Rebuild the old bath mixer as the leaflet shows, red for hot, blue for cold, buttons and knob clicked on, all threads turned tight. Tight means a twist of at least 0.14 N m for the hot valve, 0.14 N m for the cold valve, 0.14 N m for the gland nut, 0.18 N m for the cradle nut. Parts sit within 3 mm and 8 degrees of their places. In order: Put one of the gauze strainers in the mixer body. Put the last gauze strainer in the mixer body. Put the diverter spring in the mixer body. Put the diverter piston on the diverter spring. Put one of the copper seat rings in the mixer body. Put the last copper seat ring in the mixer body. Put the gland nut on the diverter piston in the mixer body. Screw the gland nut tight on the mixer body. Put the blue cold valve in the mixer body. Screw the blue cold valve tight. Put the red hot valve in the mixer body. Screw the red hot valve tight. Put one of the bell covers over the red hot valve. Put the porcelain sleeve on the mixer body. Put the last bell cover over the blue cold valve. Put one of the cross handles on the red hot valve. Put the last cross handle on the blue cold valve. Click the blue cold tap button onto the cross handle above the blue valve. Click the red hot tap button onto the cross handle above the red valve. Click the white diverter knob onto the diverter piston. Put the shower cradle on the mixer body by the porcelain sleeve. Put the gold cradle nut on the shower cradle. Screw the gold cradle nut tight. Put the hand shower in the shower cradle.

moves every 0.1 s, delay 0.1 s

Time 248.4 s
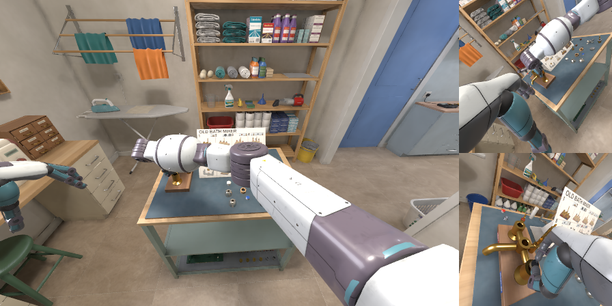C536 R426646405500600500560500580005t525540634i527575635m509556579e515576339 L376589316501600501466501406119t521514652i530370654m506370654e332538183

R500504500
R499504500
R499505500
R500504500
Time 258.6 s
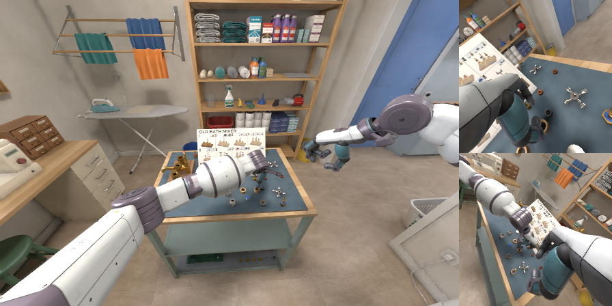C536 R583590354500600500436500577014t524534633i526583635m509555593e671544247 L545658398499600499466499406016t524467634i525416635m508446593e434601316

L503516503
L499508502
L499503500
hold
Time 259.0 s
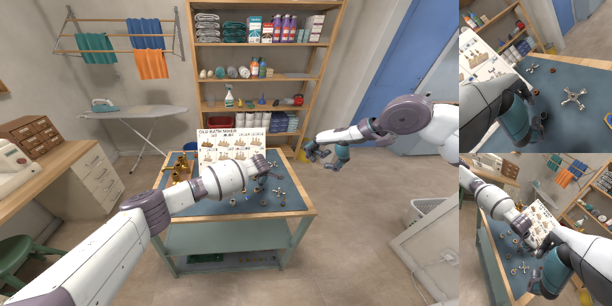C536 R583590354500600500436500577014t524535633i526583635m509555593e671544247 L547663400500600500466500406016t524467634i525416635m508446593e439603315

hold
hold
L503508499
L506516498
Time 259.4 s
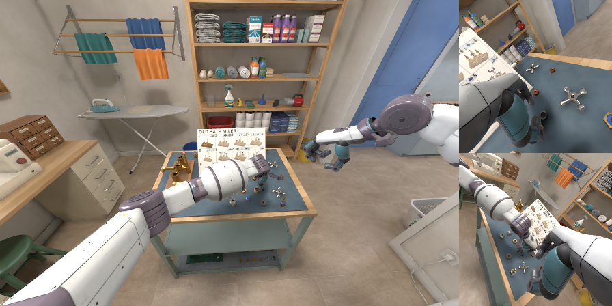C536 R583590354500600500436500577014t524534633i526583635m509555593e671544247 L547664400500600500466500406016t524467634i525416635m508446593e438603315

L506522497
L503520499
L500515500
L500509500e501501499
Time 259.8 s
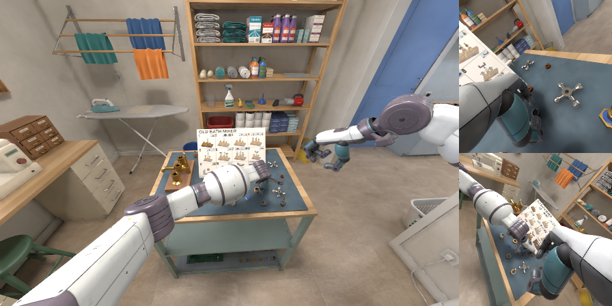C536 R583590354500600500436500577014t524534633i526583635m509555593e671544247 L548671399500600500466500406016t524467634i525416635m508446593e441607313

L500504500
hold
hold
Li500500501
hold
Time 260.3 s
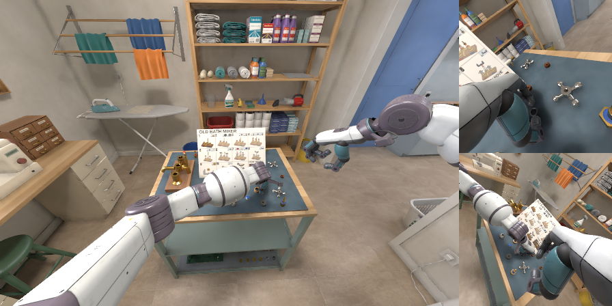C536 R583590354500600500436500577014t524534633i526583635m509555593e671545247 L549673399500600500466500406016t524467634i526416635m508446593e442607313

L499501500
L499498499t500497499i500501500m500500499
L500497499t500495498i500503499m500500496
L500498500t500494498i501505498m500501496
Lt500495499m500500496
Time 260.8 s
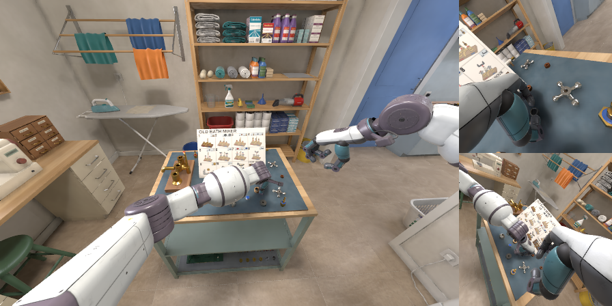C536 R583590354500600500436500577014t524534633i526583635m509555593e671544247 L549672399500600500466500406012t524464632i526418634m508446591e441607313

Lt500502501i500499501m500500503
Lt500500502i500501502
Lt500499501i500503502
hold
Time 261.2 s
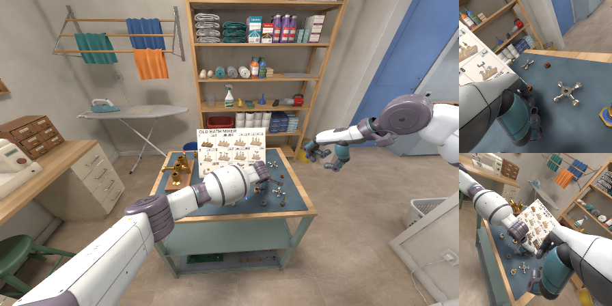C536 R583590354500600500436500577014t524534633i526583635m509555593e671544247 L549672399500600500466500406009t524463633i526420635m508446593e441607313

Lt500496500i501505500
Lt500499500i500501500
Lt500499499i500502499m500500499
L500500500t500497498i500503498m500500497
Lt500495497i501505497m500501496
